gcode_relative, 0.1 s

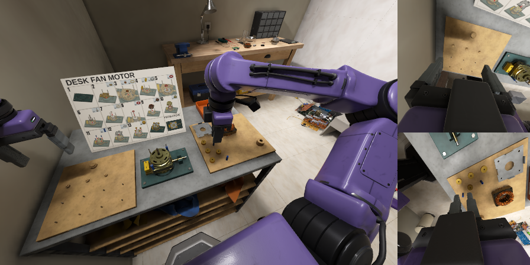R 380 -206 146, 0 0 -100, 95 -31 0, 18. L 478 269 178, 0 0 -100, 0 -100 0, 94. Base. Head -23 46. Camera 124 -32 478, 64 -27 -72, -39 -92 0

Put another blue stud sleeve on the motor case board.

T1 G91 G1 X10.7 Y21.7 Z0.2 A-0.2 B0.1 C7.6 S17.8
